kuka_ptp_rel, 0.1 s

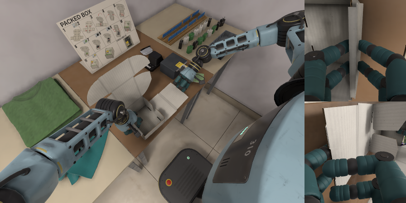R joints 78 71 -111 104 -36 41 84, 417 -179 65, 5 80 -60, 4 60 80, 0, tips 18 -30 131, 19 -22 84, -19 -21 85, -19 -30 131. L joints 109 34 -130 107 -75 46 147, 434 96 71, -1 -22 -97, 6 97 -22, 3, tips 19 10 130, 19 -9 131, -19 -10 130, -19 9 131. Torso joints 700. Base. Camera 209 185 654, 37 -35 -86, -72 -70 -2

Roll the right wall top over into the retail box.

R: PTP_REL {A1 3.19, A2 0.41, A3 -1.48, A4 2.15, A5 0.06, A6 -0.73, A7 1.62}
L: PTP_REL {A1 0.28, A2 -1.73, A3 -0.16, A4 -0.60, A5 -0.13, A6 1.24, A7 1.28}
L: GRIP(0.0)
